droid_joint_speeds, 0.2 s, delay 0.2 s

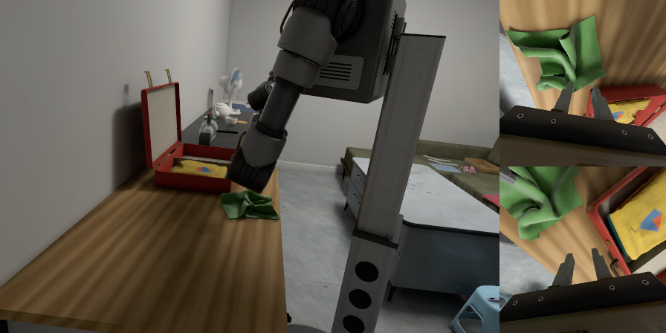R joints 63 23 -109 114 -72 -48 87, 383 -159 117, 24 1 -97, 97 3 24, 34. L joints 16 7 -76 106 34 -94 148, 340 -25 116, 28 -10 -95, 93 26 25, 34. Torso joints 944. Base. Camera -142 972 520, 41 -86 -31, -88 -45 10

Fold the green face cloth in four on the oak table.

[0.00, 0.01, 0.00, 0.00, 0.01, 0.00, -0.01, 0.70, 0.00, 0.00, 0.00, 0.00, 0.00, 0.00, 0.00, 0.69, 0.000, 0.000, 0.000, 0.46]
